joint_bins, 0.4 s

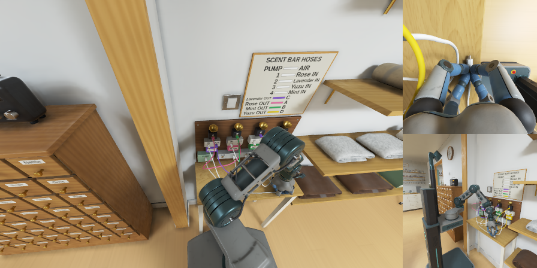R joints -25 92 46 101 4 22 155, 359 -350 21, 0 -19 -98, -71 69 -14, 7, tips 0 -15 156, 14 0 156, 0 10 159, -11 0 158. Torso joints 550. Base. Camera 23 154 810, 75 -8 -66, -11 -99 0

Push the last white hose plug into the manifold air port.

117 140 117 143 131 112 123 0 128 131 126 125 128 125 128 126 125 131 128 125 128 128 128 128
